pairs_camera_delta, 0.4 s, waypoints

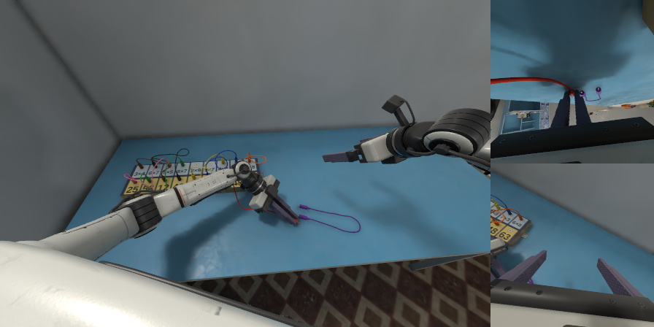R 322 -42 523, -8 2 100, 93 -36 8, 128. L 170 198 588, 72 67 17, 47 -66 59, 12. Base. Head 14 48. Camera 588, 0 -67 -74

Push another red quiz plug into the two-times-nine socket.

L: position x=-74 y=-105 z=-51 rotation rx=+21.9 ry=+3.2 rz=+5.1 grip=-12 | base forward=+0 left=+0 turn_left=+0.0
